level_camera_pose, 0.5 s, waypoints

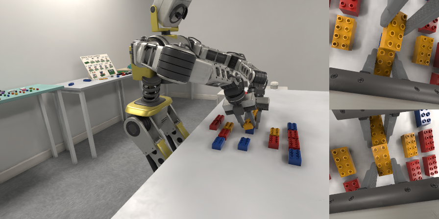R 308 322 733, 44 89 13, 81 -32 -50, 31. L 344 354 783, -24 88 -41, -87 0 50, 31. Base. Camera 373, -2 31 95, 100 7 0
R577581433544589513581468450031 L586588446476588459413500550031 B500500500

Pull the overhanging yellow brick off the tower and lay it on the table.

R585578413527593524586488450000 L586588446476588459413500550021
